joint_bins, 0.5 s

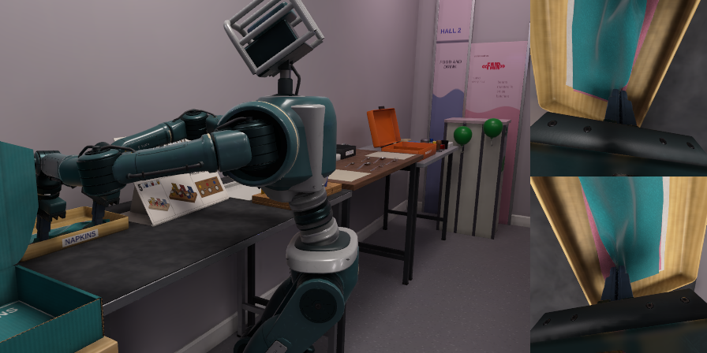R joints 91 1 -107 59 -96 73 -10, 589 0 874, 25 -9 -96, 91 -31 27, 2. L joints 80 26 -84 62 -103 72 107, 640 167 877, 25 -10 -96, -91 32 -27, 2. Torso joints 370. Base. Camera -194 1153 1263, 23 -96 -19, -97 -23 0

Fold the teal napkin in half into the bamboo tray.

127 128 129 127 129 128 127 0 128 129 128 129 128 129 128 0 128 128 128 128
